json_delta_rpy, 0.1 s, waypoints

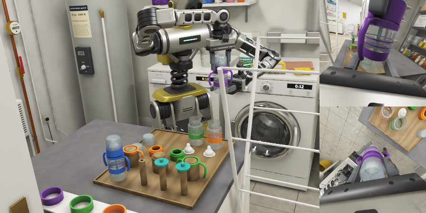R 374 -7 295, -1 -1 -100, -12 -99 1, 57. L 377 -17 195, 34 -94 -1, -94 -34 0, 59. Base. Camera 1519 -789 655, -86 37 -36, 42 91 -8

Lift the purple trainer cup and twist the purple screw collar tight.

{"right": {"position": {"x": -0.6, "y": 0.0, "z": 0.4}, "rotation": {"roll": -0.1, "pitch": 0.0, "yaw": -5.2}, "grip": 0.42}, "left": {"position": {"x": -0.4, "y": 0.1, "z": 0.3}, "rotation": {"roll": -0.3, "pitch": -0.1, "yaw": -0.1}, "grip": 0.45}}
